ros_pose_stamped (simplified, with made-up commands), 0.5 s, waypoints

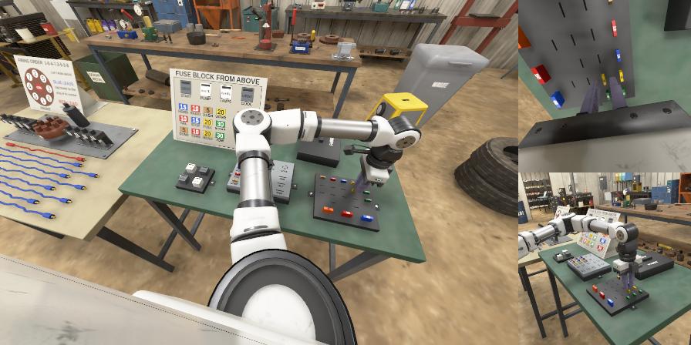R 661 -239 53, 0 0 -100, 100 -1 0, 20. Base. Camera 245 18 542, 62 15 -77, 23 -97 0
pose: {position: {x: 0.6615, y: -0.2386, z: 0.0532}, orientation: {x: -0.710, y: -0.704, z: -0.001, w: 0.001}}
gripper: {position: 0.0199}
base: {forward: 0.0000, left: 0.0000, turn_left: 0.000}

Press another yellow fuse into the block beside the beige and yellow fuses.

pose: {position: {x: 0.6609, y: -0.2374, z: 0.0431}, orientation: {x: -0.711, y: -0.703, z: -0.002, w: -0.001}}
base: {forward: 0.0000, left: -0.0004, turn_left: 0.000}
